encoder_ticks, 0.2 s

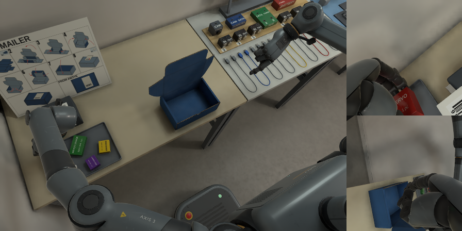R joints 49 91 -57 87 -36 74 47, 536 -302 1084, 44 24 -87, -49 87 0, 0, tips 35 77 94, 30 110 120, 6 40 65, -13 37 59. L joints 70 64 -85 47 -114 74 -86, 634 533 921, -2 0 -100, -3 -100 0, 39, tips 16 -19 123, 26 -74 125, 6 -74 124, -13 -42 57. Torso joints 700. Base. Camera 213 315 1791, 34 -26 -90, -49 -87 7
2602,3079,1401,3039,1636,2886,2587,0,35,77,94,30,110,120,6,40,65,-13,37,59,2839,2771,1083,2582,746,2891,1071,39,16,-19,123,26,-74,125,6,-74,124,-13,-42,57,700,0,0,2048

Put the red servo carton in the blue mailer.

2601,3080,1401,3039,1637,2886,2586,0,35,77,94,30,110,121,6,40,65,-13,37,59,2856,2807,1071,2706,733,2910,1072,24,18,-38,119,25,-64,123,6,-64,122,-13,-41,58,701,0,0,2048
